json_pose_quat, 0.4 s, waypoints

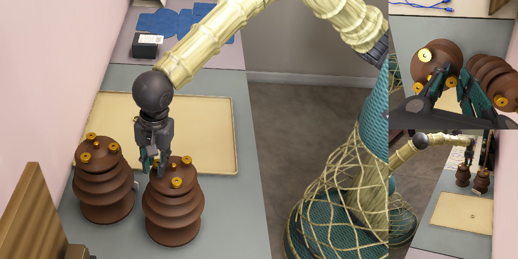R 947 -139 1065, 0 0 -100, 70 -72 0, 26. Base. Camera 1189 420 1765, -39 -62 -69, -87 49 5
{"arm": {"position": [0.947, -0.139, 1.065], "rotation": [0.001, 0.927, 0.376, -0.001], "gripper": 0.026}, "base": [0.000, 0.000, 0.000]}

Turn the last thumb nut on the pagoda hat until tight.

{"arm": {"position": [0.950, -0.151, 1.065], "rotation": [-0.001, 0.996, -0.093, 0.002], "gripper": 0.020}}
